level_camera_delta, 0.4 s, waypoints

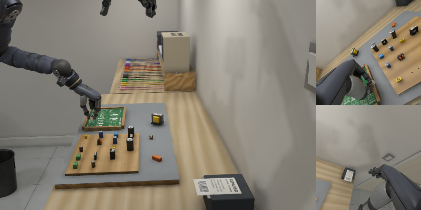R -72 58 813, 0 100 0, 96 0 -27, 96, tips 15 -12 123, 21 106 124, 4 106 125, -13 107 122, -28 104 102. L -272 496 1263, 0 100 0, -100 0 -4, 0, tips 15 -35 124, 16 -56 126, 7 -44 66, -10 -41 59, -22 -41 54. Camera 585, -1 34 94, 100 2 0

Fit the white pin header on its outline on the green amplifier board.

R500500500 L482528571500500500501t501493499i501506498m500500500r500500500l501500500
